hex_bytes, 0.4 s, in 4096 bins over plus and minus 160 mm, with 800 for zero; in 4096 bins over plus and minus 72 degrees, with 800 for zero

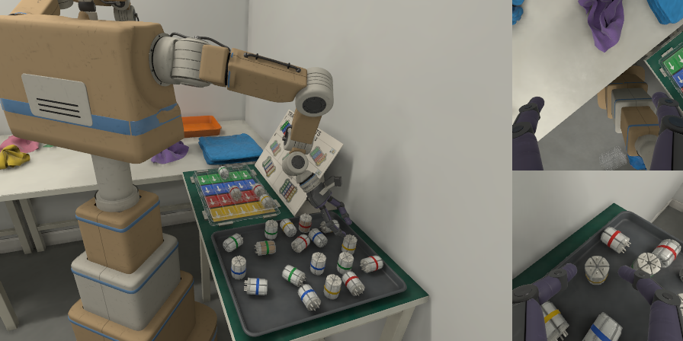R 287 545 729, 66 66 -37, -49 0 -87, 50, tips 0 -33 146, 0 33 147. L -488 261 1283, 0 100 0, 94 0 -34, 126, tips 0 75 146, 0 -74 147. Base. Camera 634, 2 45 89, 100 -5 0

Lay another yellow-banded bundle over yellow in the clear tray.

73E7F694C80080080099B800800800800800800800800800800800800000800800800800800800800800800
